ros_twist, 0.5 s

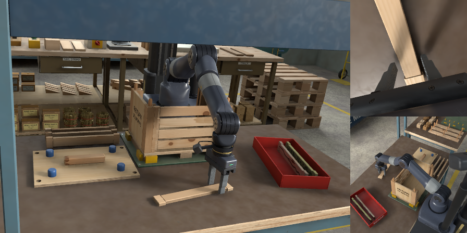R 701 -74 12, -1 0 -100, -99 -14 1, 52. Base. Camera 1649 -642 635, -87 36 -34, 35 93 10

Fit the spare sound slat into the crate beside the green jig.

twist: {linear: {x: 0.001, y: 0.000, z: -0.007}, angular: {x: 0.02, y: 0.00, z: 0.00}}
gripper: {position: 0.022}
cmd_vel: {linear: {x: 0.000, y: 0.000}, angular: {z: 0.000}}
